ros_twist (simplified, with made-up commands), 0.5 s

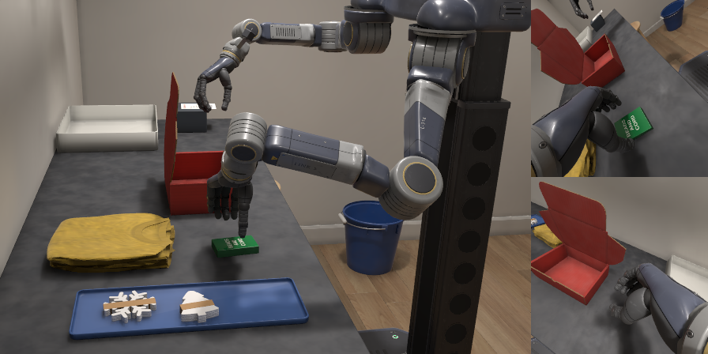R 462 -293 953, -6 42 -91, 99 13 0, 28, tips 15 25 124, 21 69 126, 4 68 125, -12 69 122, -27 71 109. L 484 228 841, 0 0 -100, -10 99 0, 71, tips 15 -3 124, 21 -90 126, 4 -90 125, -13 -90 122, -28 -92 108. Base. Camera 669 1400 1355, -19 -92 -33, -98 19 3

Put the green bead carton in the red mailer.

right_twist: {linear: {x: 0.000, y: 0.000, z: 0.000}, angular: {x: 0.00, y: 0.00, z: 0.00}}
right_gripper: {position: 0.029}
right_thumb: {thumb_x: 0.000, thumb_y: 0.000, thumb_z: 0.000}
right_index: {index_x: 0.000, index_y: 0.000, index_z: 0.000}
right_middle: {middle_x: 0.000, middle_y: 0.000, middle_z: 0.000}
right_ring: {ring_x: 0.000, ring_y: 0.000, ring_z: 0.000}
right_little: {little_x: 0.000, little_y: 0.000, little_z: 0.000}
left_twist: {linear: {x: 0.000, y: 0.004, z: -0.051}, angular: {x: 0.00, y: 0.00, z: 0.00}}
left_gripper: {position: 0.070}
left_thumb: {thumb_x: 0.000, thumb_y: -0.002, thumb_z: 0.000}
left_index: {index_x: 0.000, index_y: 0.002, index_z: 0.000}
left_middle: {middle_x: 0.000, middle_y: 0.000, middle_z: 0.000}
left_ring: {ring_x: 0.000, ring_y: 0.000, ring_z: 0.000}
left_little: {little_x: 0.000, little_y: 0.002, little_z: 0.000}
cmd_vel: {linear: {x: 0.000, y: 0.000}, angular: {z: 0.000}}
